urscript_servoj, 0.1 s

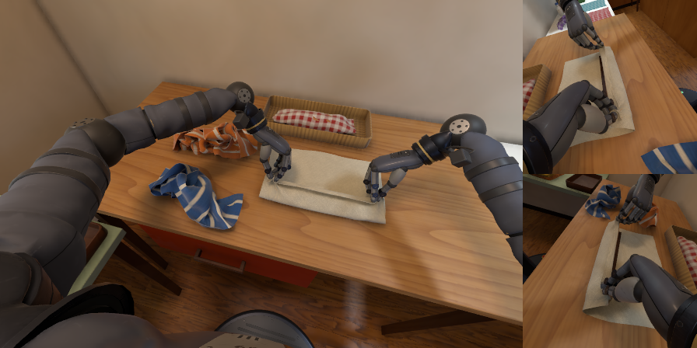R joints 52 36 -44 77 95 -95 -42, 505 -187 909, -39 0 -92, 15 99 -6, 0, tips 15 43 125, 24 50 126, 1 50 127, -12 47 122, -28 49 109. L joints 70 35 -78 80 110 -73 -34, 502 88 911, -39 0 -92, -17 98 7, 0, tips 17 -44 122, 22 -58 125, 4 -57 124, -13 -53 122, -27 -55 109. Torso joints 702. Base. Head 15 52. Camera 123 19 1407, 60 16 -79, 26 -97 0
servoj([0.9012, 0.6318, -0.7730, 1.3489, 1.6533, -1.6614, -0.7368]) # right
rq_move(255) # right
set_thumb([0.015, 0.043, 0.125]) # right
set_index([0.024, 0.050, 0.126]) # right
set_middle([0.001, 0.050, 0.127]) # right
set_ring([-0.012, 0.047, 0.122]) # right
set_little([-0.028, 0.049, 0.109]) # right
servoj([1.2183, 0.6024, -1.3528, 1.3969, 1.9261, -1.2732, -0.5990]) # left
rq_move(255) # left
set_thumb([0.017, -0.044, 0.122]) # left
set_index([0.022, -0.058, 0.125]) # left
set_middle([0.004, -0.057, 0.124]) # left
set_ring([-0.013, -0.053, 0.122]) # left
set_little([-0.027, -0.055, 0.109]) # left
set_torso([0.702])
set_base([0.000, 0.000, 0.0000])
set_head([0.2606, 0.9070])

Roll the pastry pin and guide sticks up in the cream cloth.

servoj([0.9245, 0.5918, -0.7885, 1.2537, 1.6503, -1.6836, -0.7678]) # right
set_thumb([0.018, 0.074, 0.111]) # right
set_index([0.019, 0.035, 0.119]) # right
set_middle([0.005, 0.039, 0.121]) # right
set_ring([-0.013, 0.047, 0.122]) # right
servoj([1.2101, 0.5605, -1.3513, 1.3030, 1.9470, -1.3082, -0.6387]) # left
set_thumb([0.018, -0.064, 0.112]) # left
set_index([0.020, -0.043, 0.119]) # left
set_middle([0.005, -0.052, 0.122]) # left
set_base([0.000, 0.000, -0.0001])
